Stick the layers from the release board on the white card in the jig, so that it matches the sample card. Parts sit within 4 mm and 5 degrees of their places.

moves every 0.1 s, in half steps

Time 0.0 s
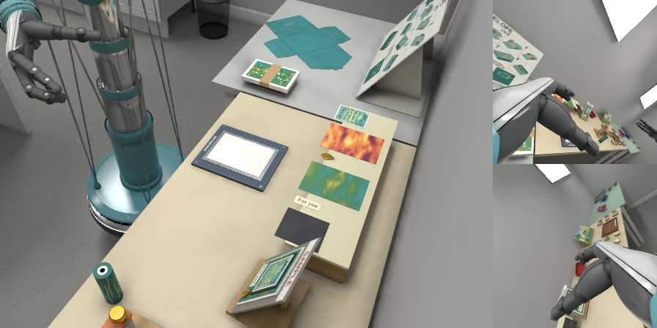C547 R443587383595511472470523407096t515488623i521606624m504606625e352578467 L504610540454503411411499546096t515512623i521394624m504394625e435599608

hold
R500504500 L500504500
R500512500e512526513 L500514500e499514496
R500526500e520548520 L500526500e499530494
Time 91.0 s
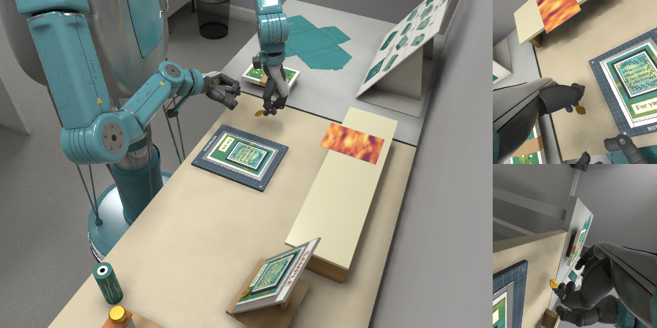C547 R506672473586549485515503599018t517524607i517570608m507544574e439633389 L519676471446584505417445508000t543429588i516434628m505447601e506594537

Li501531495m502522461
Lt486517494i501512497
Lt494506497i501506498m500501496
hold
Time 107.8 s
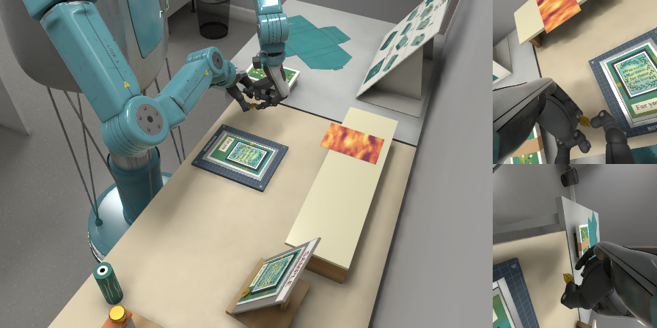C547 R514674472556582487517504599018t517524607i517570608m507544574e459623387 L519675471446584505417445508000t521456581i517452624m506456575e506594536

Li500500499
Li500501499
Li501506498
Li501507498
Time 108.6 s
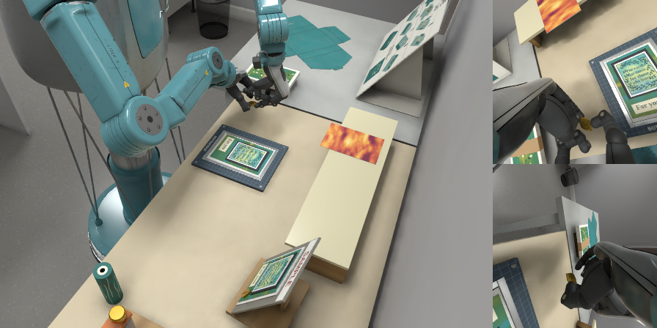C547 R514674472556582487517504599018t517524607i517570608m507544574e459623387 L519676471446584505417445508000t521456580i519461621m506456575e506594537

Li500502499
Li500501499
hold
Li500499500
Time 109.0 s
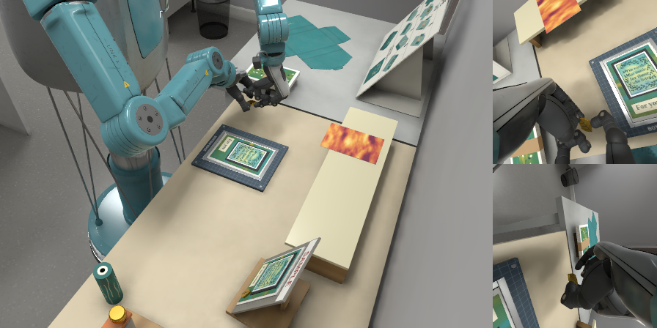C547 R514674472556582487517504599018t517524607i517570608m507544574e459623387 L519676471446584505417445508000t521456581i519462620m506456575e506594537

hold
hold
hold
hold
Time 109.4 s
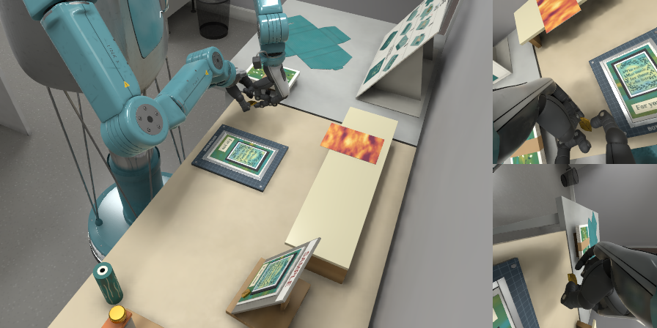C547 R514674472556582487517504599018t517524607i517570608m507544574e459623387 L519676471446584505417445508000t521456581i519461620m506456575e506594537

hold
hold
hold
hold
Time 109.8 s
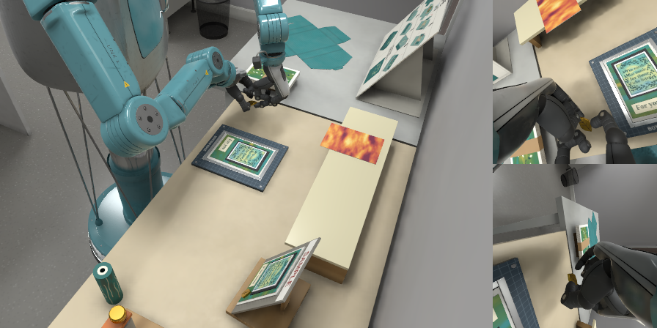C547 R514674472556582487517504599018t517524607i517570608m507544574e459623387 L519675471446584505417445508000t521456581i519461620m506456575e506594537

Li500501500
hold
hold
hold
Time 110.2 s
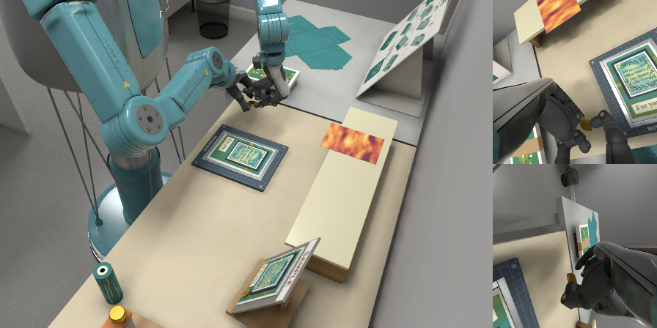C547 R514674472556582487517504599018t517524607i517570608m507544574e459623387 L519676471446584505417445508000t521456581i519461621m506456575e506594537

hold
Li500499500
hold
Li499499500
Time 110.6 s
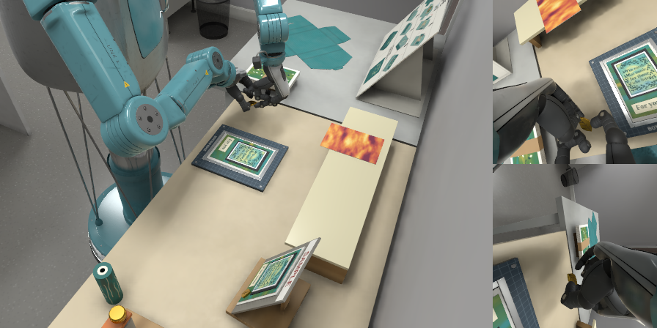C547 R514674472556582487517504599018t517524607i517570608m507544574e459623387 L519676471446584505417445508000t521456581i519460621m506456575e506594537

hold
hold
hold
hold
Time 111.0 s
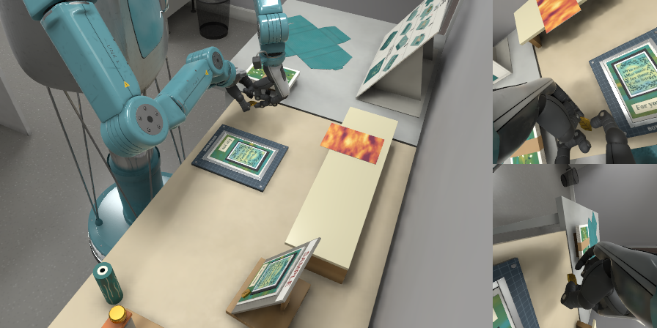C547 R514674472556582487517504599018t517524607i517570608m507544574e459623387 L519676471446584505417445508000t521456581i519460621m506456575e506594537

Li500501500
hold
hold
hold
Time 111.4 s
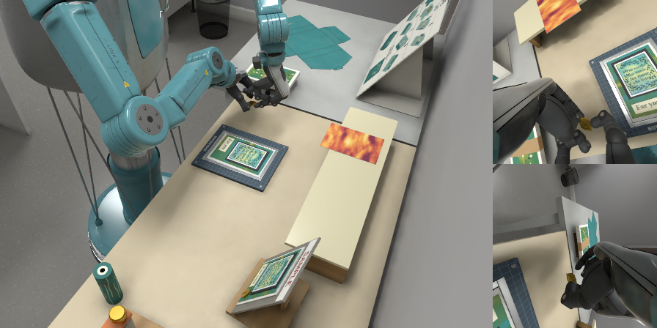C547 R514674472556582487517504599018t517524607i517570608m507544574e459623387 L519676471446584505417445508000t521456581i519460621m506456575e506594537

hold
hold
hold
Li499500500
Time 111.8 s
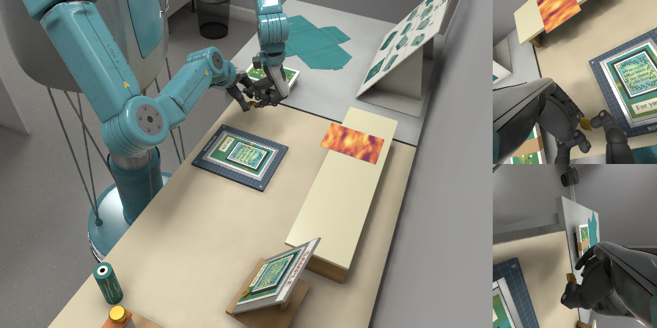C547 R514674472556582487517504599018t517524607i517570608m507544574e459623387 L519676471446584505417445508000t521456581i519460621m506456575e506594537

Li500499500
hold
hold
Li499499500
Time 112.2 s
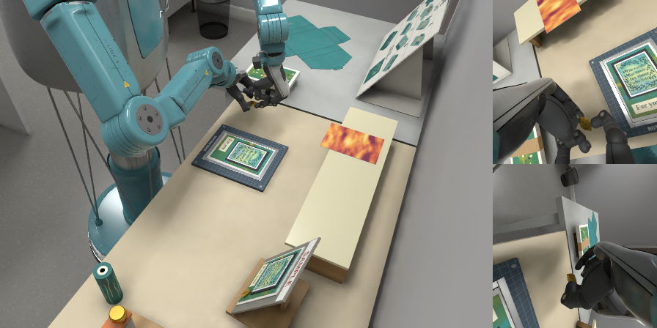C547 R514674472556582487517504599018t517524607i517570608m507544574e459623387 L519676471446584505417445508000t521456581i519460621m506456575e506594537

hold
Li500501500
Li500501500
Li500502500
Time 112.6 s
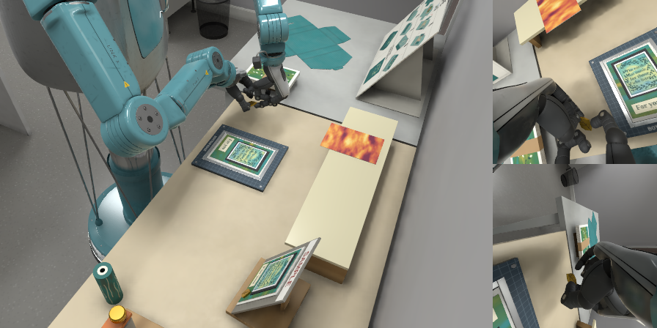C547 R514674472556582487517504599018t517524607i517570608m507544574e459623387 L519676471446584505417445508000t521456581i519460621m506456575e506594537

hold
Li500501499
hold
Li500500499
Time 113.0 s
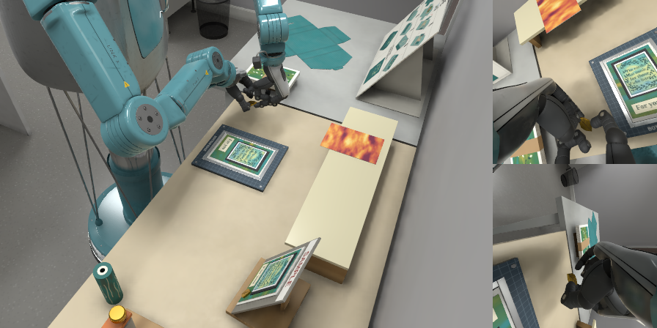C547 R514674472556582487517504599018t517524607i517570608m507544574e459623387 L519676471446584505417445508000t521456581i519461620m506456575e506594537

Li499498501
hold
hold
hold
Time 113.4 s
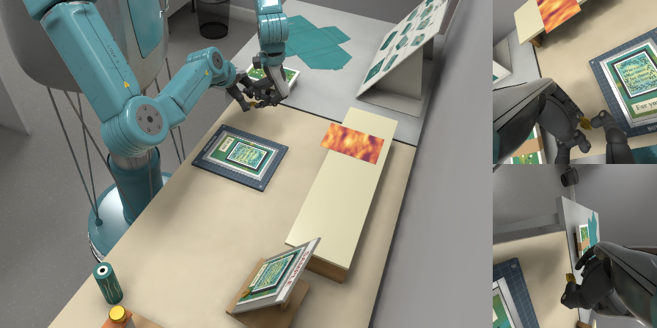C547 R514674472556582487517504599018t517524607i517570608m507544574e459623387 L519676471446584505417445508000t521456581i518459622m506456575e506594537

hold
hold
Li500501499
hold
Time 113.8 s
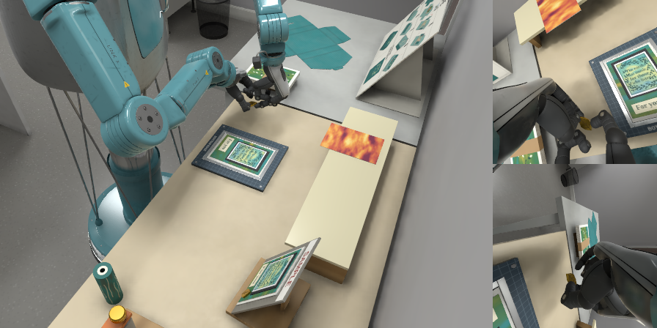C547 R514674472556582487517504599018t517524607i517570608m507544574e459623387 L519676471446584505417445508000t521456581i519459621m506456575e506594537

hold
hold
Li500501500
hold
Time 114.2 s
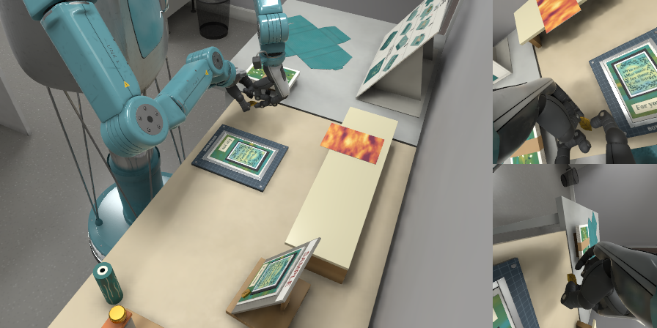C547 R514674472556582487517504599018t517524607i517570608m507544574e459623387 L519676471446584505417445508000t521456581i519460621m506456575e506594537

hold
Li500501499
hold
hold
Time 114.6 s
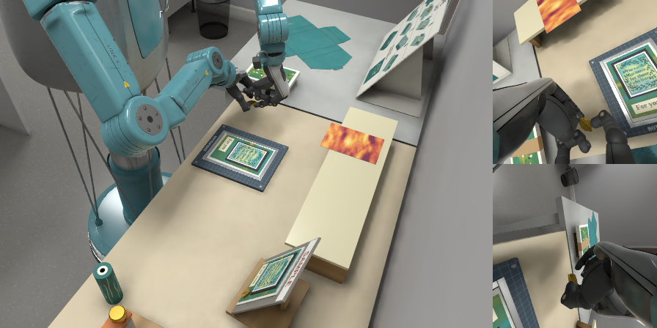C547 R514674472556582487517504599018t517524607i517570608m507544574e459623387 L519676471446584505417445508000t521456581i519461620m506456575e506594537

hold
hold
hold
Li500501500
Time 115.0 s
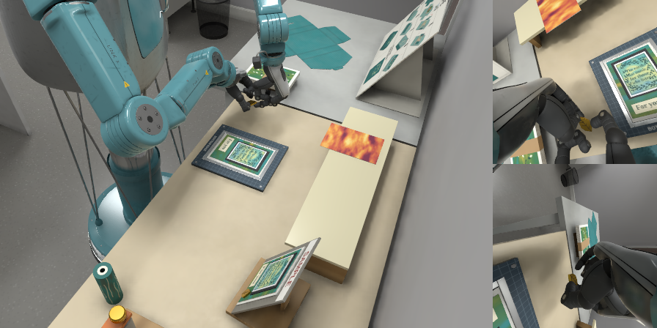C547 R514674472556582487517504599018t517524607i517570608m507544574e459623387 L519676471446584505417445508000t521456581i519461620m506456575e506594537

hold
hold
hold
hold
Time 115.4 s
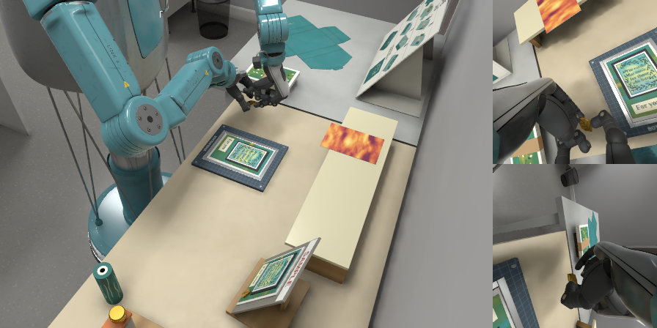C547 R514674472556582487517504599018t517524607i517570608m507544574e459623387 L519676471446584505417445508000t521456581i519462620m506456575e506594537

hold
hold
hold
Li500499500
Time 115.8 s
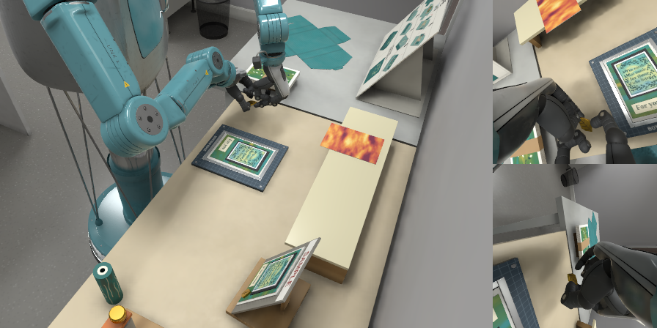C547 R514674472556582487517504599018t517524607i517570608m507544574e459623387 L519676471446584505417445508000t521456581i519462620m506456575e506594537

hold
hold
hold
hold
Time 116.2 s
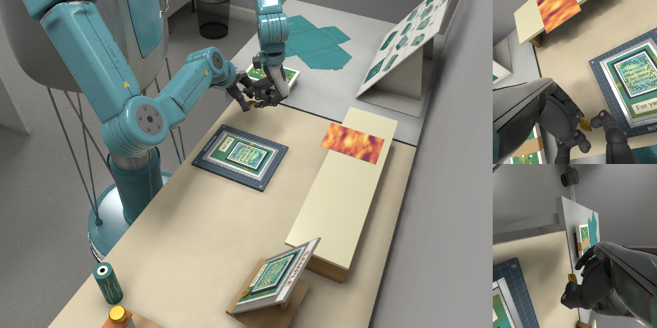C547 R514674472556582487517504599018t517524607i517570608m507544574e459623387 L519675471446584505417445508000t521456581i519461620m506456575e506594537

hold
Li500501500
hold
hold
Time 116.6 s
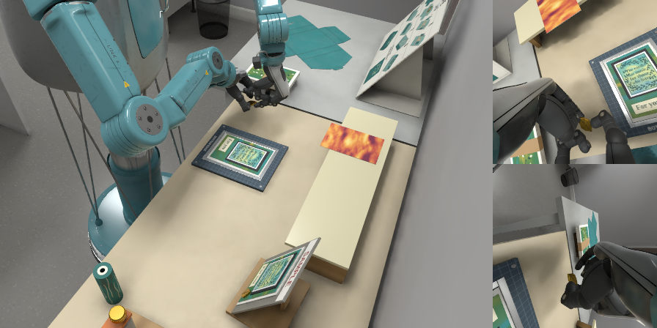C547 R514674472556582487517504599018t517524607i517570608m507544574e459623387 L519676471446584505417445508000t521456581i519461620m506456575e506594537

Li500501499
hold
hold
hold
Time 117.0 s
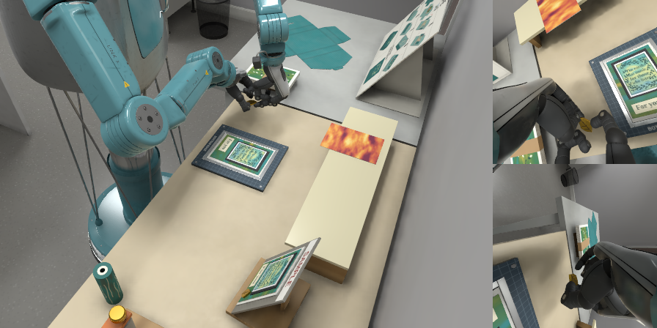C547 R514674472556582487517504599018t517524607i517570608m507544574e459623387 L519676471446584505417445508000t521456581i519462619m506456575e506594537

hold
hold
hold
hold
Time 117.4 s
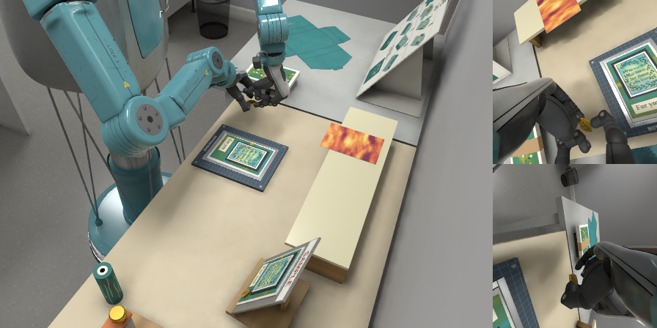C547 R514674472556582487517504599018t517524607i517570608m507544574e459623387 L519676471446584505417445508000t521456581i519462619m506456575e506594537

hold
Li500501500
hold
hold
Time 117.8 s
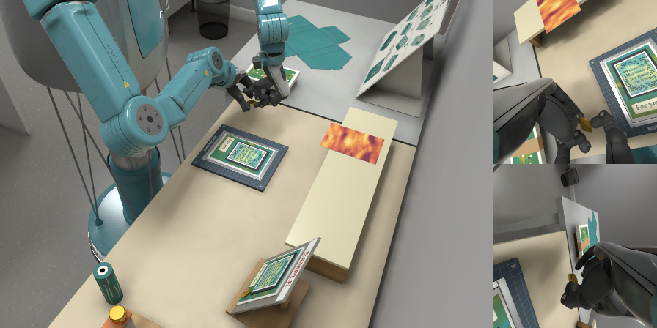C547 R514674472556582487517504599018t517524607i517570608m507544574e459623387 L519676471446584505417445508000t521456581i519462620m506456575e506594537

hold
hold
hold
Li500499500
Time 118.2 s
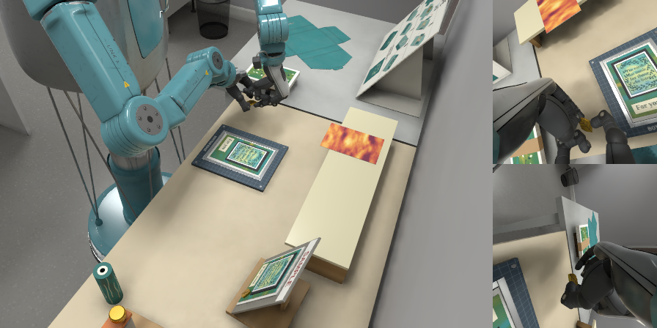C547 R514674472556582487517504599018t517524607i517570608m507544574e459623387 L519676471446584505417445508000t521456581i519463620m506456575e506594537

hold
hold
hold
hold
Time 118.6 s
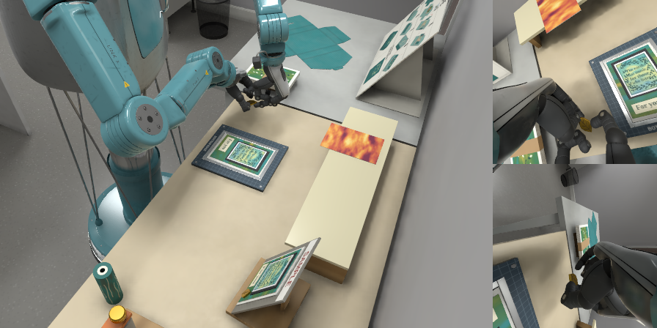C547 R514674472556582487517504599018t517524607i517570608m507544574e459623387 L519676471446584505417445508000t521456581i519462620m506456575e506594537

hold
hold
hold
Li500501500
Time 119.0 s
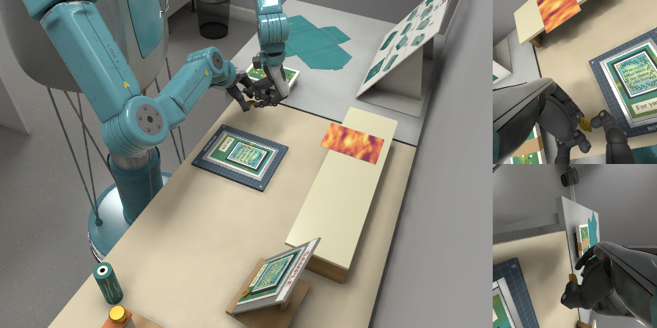C547 R514674472556582487517504599018t517524607i517570608m507544574e459623387 L519676471446584505417445508000t521456581i519462620m506456575e506594537

hold
hold
hold
hold
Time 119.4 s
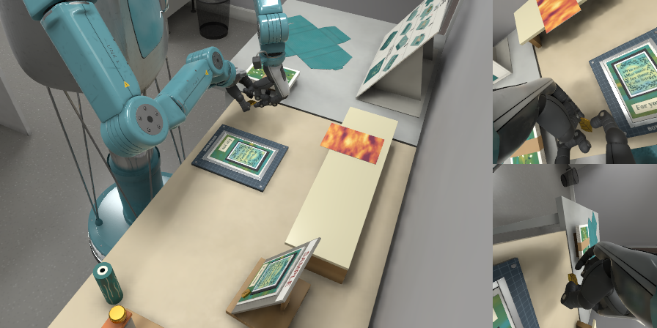C547 R514674472556582487517504599018t517524607i517570608m507544574e459623387 L519676471446584505417445508000t521456581i519462620m506456575e506594537

hold
hold
Li499500500
Li499499500
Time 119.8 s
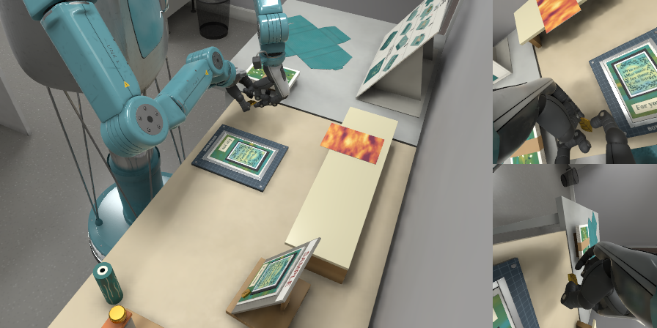C547 R514674472556582487517504599018t517524607i517570608m507544574e459623387 L519676471446584505417445508000t521456581i519462620m506456575e506594537

hold
hold
hold
hold
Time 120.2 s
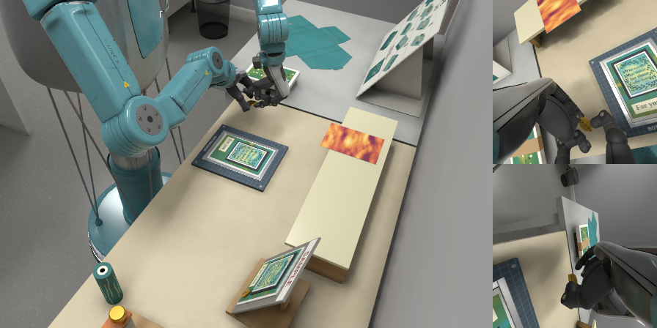C547 R514674472556582487517504599018t517524607i517570608m507544574e459623387 L519676471446584505417445508000t521456581i519461620m506456575e506594537

hold
hold
Li500501500
hold
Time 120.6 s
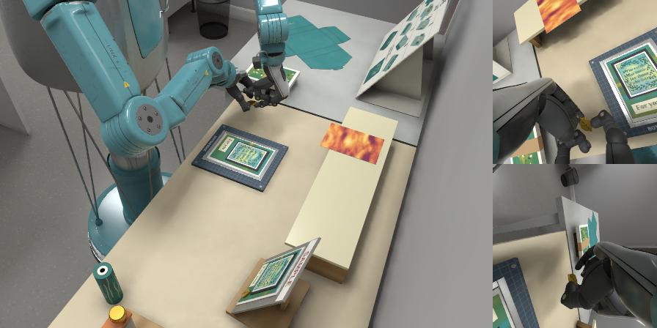C547 R514674472556582487517504599018t517524607i517570608m507544574e459623387 L519676471446584505417445508000t521456581i519461620m506456575e506594537

hold
hold
hold
hold
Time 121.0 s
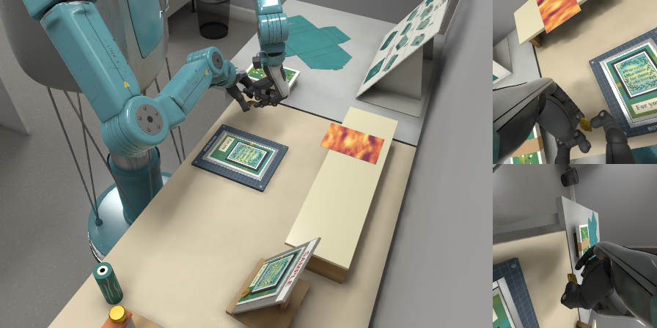C547 R514674472556582487517504599018t517524607i517570608m507544574e459623387 L519676471446584505417445508000t521456581i519462620m506456575e506594537

hold
hold
Li499500500
Li499499500
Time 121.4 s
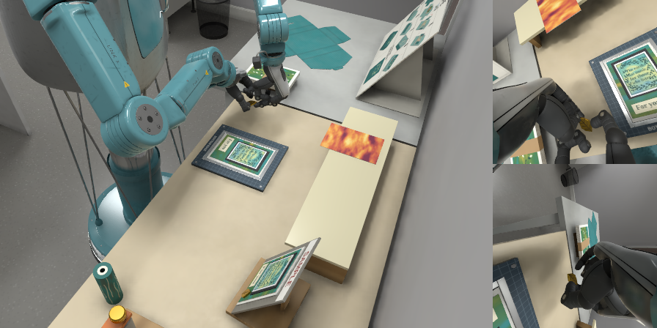C547 R514674472556582487517504599018t517524607i517570608m507544574e459623387 L519676471446584505417445508000t521456581i519461620m506456575e506594537

hold
hold
hold
hold
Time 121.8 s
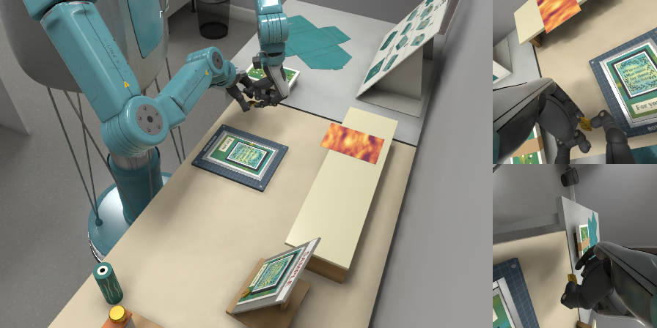C547 R514674472556582487517504599018t517524607i517570608m507544574e459623387 L519676471446584505417445508000t521456581i519460620m506456575e506594537

hold
hold
Li500501500
hold
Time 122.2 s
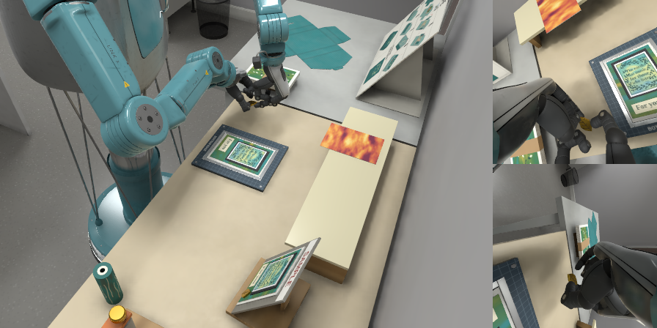C547 R514674472556582487517504599018t517524607i517570608m507544574e459623387 L519676471446584505417445508000t521456581i519461621m506456575e506594537

hold
hold
hold
hold
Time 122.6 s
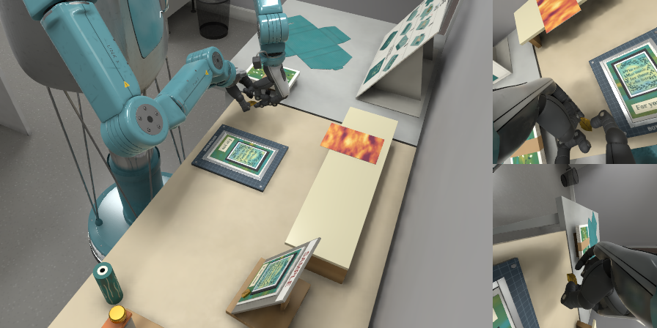C547 R514674472556582487517504599018t517524607i517570608m507544574e459623387 L519676471446584505417445508000t521456581i519461621m506456575e506594537

hold
hold
Li499500500
Li499499500
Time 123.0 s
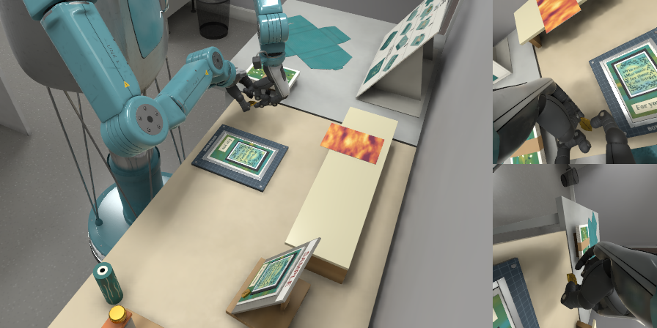C547 R514674472556582487517504599018t517524607i517570608m507544574e459623387 L519676471446584505417445508000t521456581i519461621m506456575e506594537

hold
hold
hold
hold
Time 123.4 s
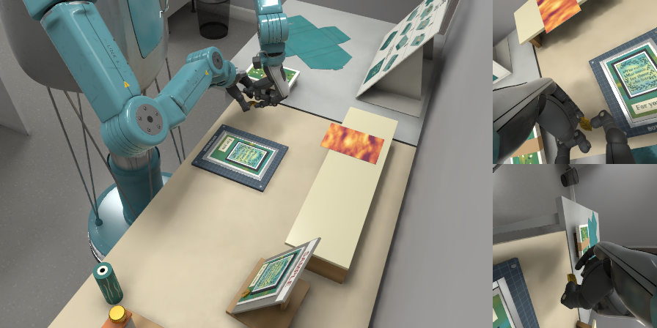C547 R514674472556582487517504599018t517524607i517570608m507544574e459623387 L519676471446584505417445508000t521456581i519460621m506456575e506594537

R503498496502496500500t500501500i500499500
R503498495504492501500t500503499i500497499m500500499 Li500501500
R506500493504490501500t500502500m499500500
R505502495504490501500t500501499
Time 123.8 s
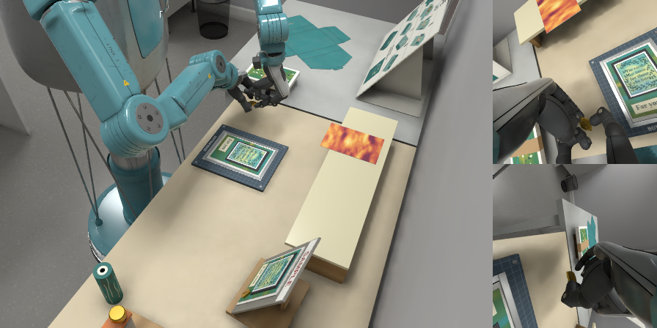C547 R515674471556582492511502599014t517526606i517568607m506544574e459621385 L519676471446584505417445508000t521456581i519460621m506456575e506594537

Rt500503499i500497499m500500498
Rt500499500i500499500m501500500
Rt500501500i500497500m500500499
Rt500501501i500498501m500500501
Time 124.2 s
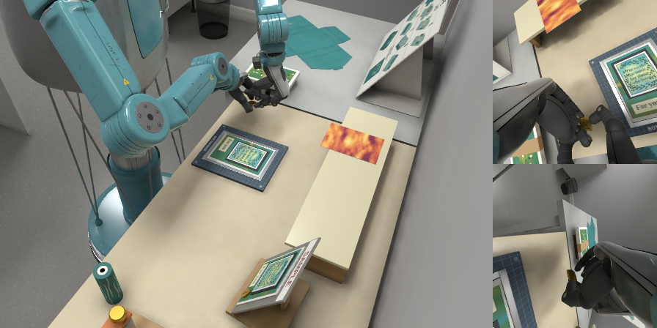C547 R515674470556583494510501600012t517527606i517565607m506544573e460620384 L519675471446584505417445508000t521456581i519460621m506456575e506594537

Rt500504501i500496501m500500501 Li499500500
Rt501504500i501495500 Li499499500
Rt501504500i501495500m500500501
Ri501495500
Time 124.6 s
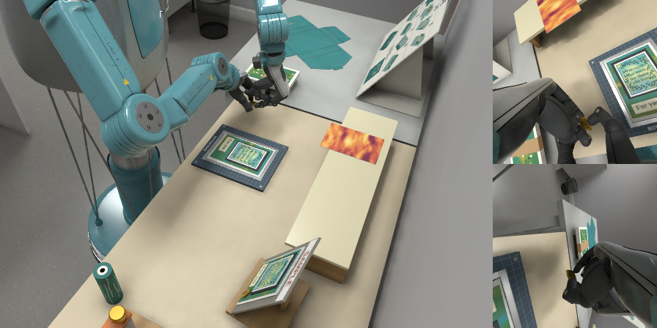C547 R515674471556583494510501600006t518531607i518561608m506543574e460620384 L519676471446584505417445508000t521456581i519460621m506456575e506594537

Rt500499500i500499500
Rt500500498i500497498m500500499
Rt500503497i500496497m500500497
hold
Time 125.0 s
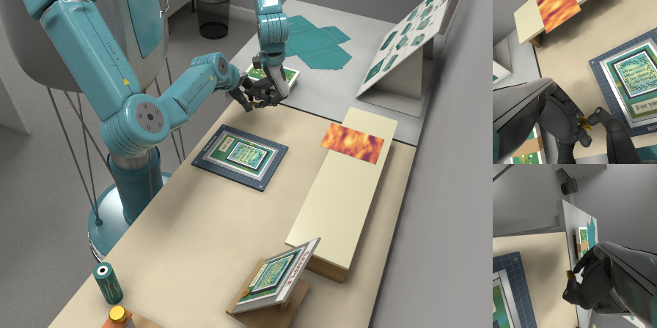C547 R515674471556583494510501600006t518531606i518561608m506543572e460620384 L519676471446584505417445508000t521456581i519459621m506456575e506594536

Rt501505498i501495498m500500497 Li500501500
Rt500503499m500500497
Rm500500497 Li500502499
Rt500503498m500500497
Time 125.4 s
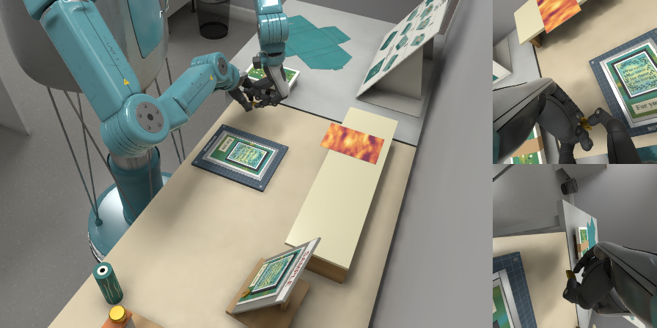C547 R515674471556583494510501600006t518531607i518561608m506543569e460620384 L519676471446584505417445508000t521456581i519460621m506456575e506594537

Li500501499
Rm500500497
L502500498
Rm500500497 L506498499
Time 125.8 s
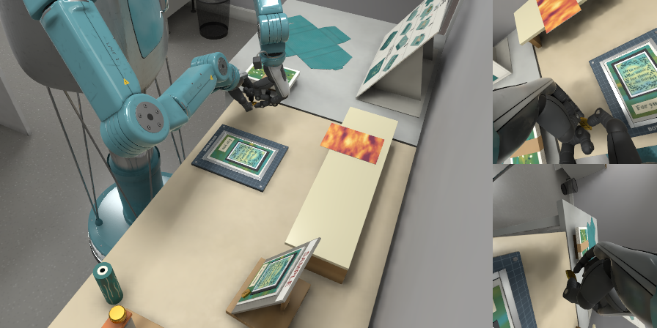C547 R515674471556583494510501600006t518531607i518561609m507544566e460620384 L519676471446584505417445508000t521456581i519460620m506456575e506594536

L508498500
L511498498
Ri501494497m500501498 L509498498i499495503
L506498499i498493504
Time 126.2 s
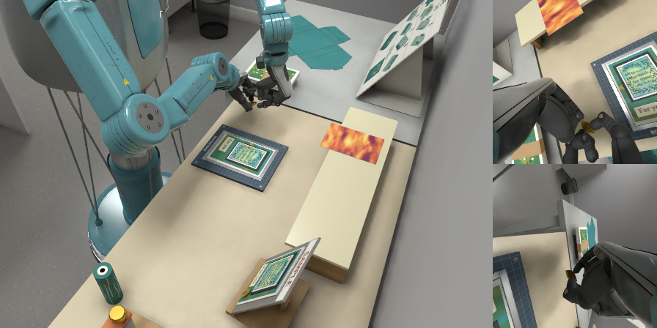C547 R515674471556583494510501600006t518531607i518561609m507544563e460620384 L521675470446584505417445508000t521456581i518457622m506456575e506594536

L508498500i499493503
L509498498
L509498498
L515496497
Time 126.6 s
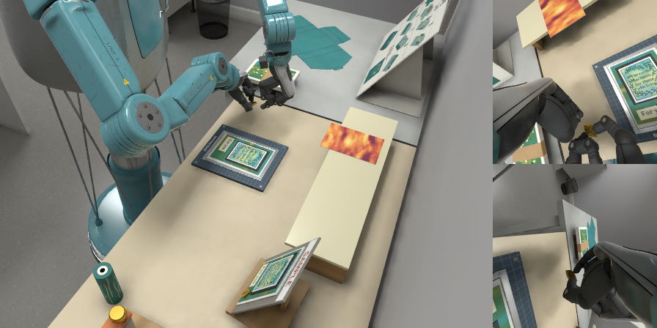C547 R515674471556583494510501600006t518531607i518561609m507545563e460620384 L523675470446584505417445508000t521456580i518454624m506456575e506594535

L526492495498504498500
L528492491491512492500
L521494488484524487500
R495498497 L511494488479534481500
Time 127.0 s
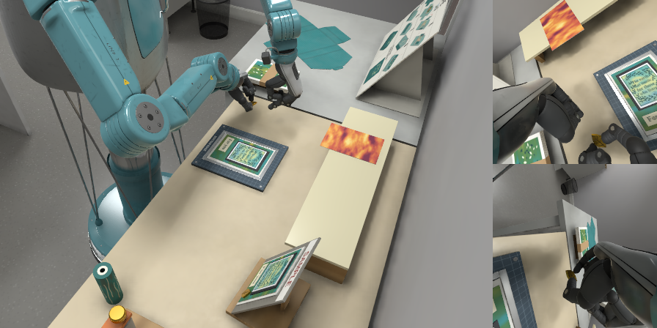C547 R515674471556583494510501600006t518531607i518561609m507545563e460620384 L528673468452588505415452523000t521456580i518454624m506456575e507594535

R488498489502502502500 L505496487478538479500
R480498480503504505500 L501498486476540479500e505496536
R472498470505504507500 L499498485476540479500
R466500456508508510500 L500498488476540479500
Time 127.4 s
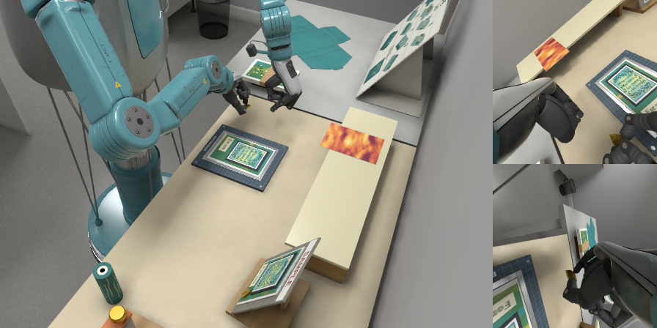C547 R510674466553585495512499599006t518531607i518561609m507545563e456619380 L529673465468595502421472554000t521456580i518454624m506456575e507593542

R463506439509512514500 L498498487476540479500
R462512425512516519500 L498500489475540481500
R460516414514518523500 L498500489475540481500
R462516415514518523500 L500500490474540478500
